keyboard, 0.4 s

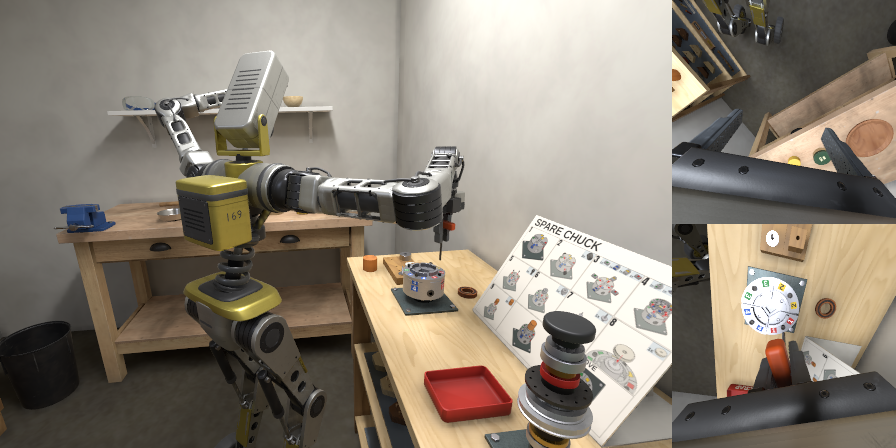R 276 306 886, 1 100 -1, 86 0 51, 15. L -319 98 1386, 0 100 0, -78 0 62, 110. Base. Camera 509, -1 28 96, 100 3 0

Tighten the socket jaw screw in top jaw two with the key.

R> a1 r7 w10 q47 x15
